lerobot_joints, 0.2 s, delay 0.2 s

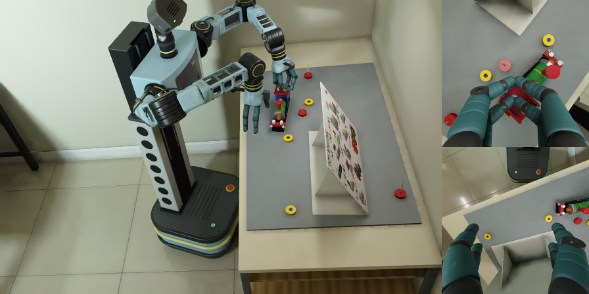R joints 136 35 -114 100 -54 89 147, 431 -132 1075, 0 0 -100, 0 100 0, 112, tips 19 -66 131, 19 66 131, -19 66 131, -19 -66 131. L joints 75 72 -72 127 -98 77 -72, 438 217 923, 27 -19 -94, -59 -80 -1, 0, tips 19 6 131, 19 -7 131, -19 -8 130, -19 4 128. Torso joints 632. Base. Camera 890 -1253 2213, -34 60 -72, 92 36 -13
{"right_j1.pos": 135.8, "right_j2.pos": 34.9, "right_j3.pos": -114.4, "right_j4.pos": 99.9, "right_j5.pos": -53.6, "right_j6.pos": 89.0, "right_j7.pos": 146.5, "right_grip.pos": 100, "right_thumb_x.pos": 18.6, "right_thumb_y.pos": -65.9, "right_thumb_z.pos": 131.2, "right_index_x.pos": 18.6, "right_index_y.pos": 65.7, "right_index_z.pos": 131.2, "right_middle_x.pos": -18.6, "right_middle_y.pos": 65.7, "right_middle_z.pos": 131.2, "right_ring_x.pos": -18.6, "right_ring_y.pos": -65.7, "right_ring_z.pos": 131.2, "left_j1.pos": 75.0, "left_j2.pos": 72.1, "left_j3.pos": -72.0, "left_j4.pos": 127.0, "left_j5.pos": -97.8, "left_j6.pos": 77.3, "left_j7.pos": -72.1, "left_grip.pos": 0, "left_thumb_x.pos": 18.6, "left_thumb_y.pos": 5.6, "left_thumb_z.pos": 130.9, "left_index_x.pos": 18.6, "left_index_y.pos": -7.0, "left_index_z.pos": 130.9, "left_middle_x.pos": -18.6, "left_middle_y.pos": -8.1, "left_middle_z.pos": 130.0, "left_ring_x.pos": -18.6, "left_ring_y.pos": 4.2, "left_ring_z.pos": 127.8, "t1.pos": 632.3, "forward.pos": 0.0, "left.pos": 0.0, "turn_left.pos": 0.0}

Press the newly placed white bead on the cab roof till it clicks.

{"right_j1.pos": 136.1, "right_j2.pos": 35.1, "right_j3.pos": -114.3, "right_j4.pos": 100.3, "right_j5.pos": -53.5, "right_j6.pos": 89.1, "right_j7.pos": 146.7, "right_grip.pos": 100, "right_thumb_x.pos": 18.6, "right_thumb_y.pos": -65.8, "right_thumb_z.pos": 131.2, "right_index_x.pos": 18.6, "right_index_y.pos": 65.7, "right_index_z.pos": 131.2, "right_middle_x.pos": -18.6, "right_middle_y.pos": 65.7, "right_middle_z.pos": 131.2, "right_ring_x.pos": -18.6, "right_ring_y.pos": -65.7, "right_ring_z.pos": 131.2, "left_j1.pos": 77.7, "left_j2.pos": 75.9, "left_j3.pos": -68.2, "left_j4.pos": 128.0, "left_j5.pos": -93.9, "left_j6.pos": 79.0, "left_j7.pos": -71.0, "left_grip.pos": 0, "left_thumb_x.pos": 18.6, "left_thumb_y.pos": 12.6, "left_thumb_z.pos": 131.4, "left_index_x.pos": 18.6, "left_index_y.pos": -11.6, "left_index_z.pos": 131.0, "left_middle_x.pos": -18.6, "left_middle_y.pos": -13.1, "left_middle_z.pos": 131.0, "left_ring_x.pos": -18.6, "left_ring_y.pos": 13.0, "left_ring_z.pos": 131.0, "t1.pos": 632.0, "forward.pos": 0.0, "left.pos": 0.0, "turn_left.pos": 0.0}
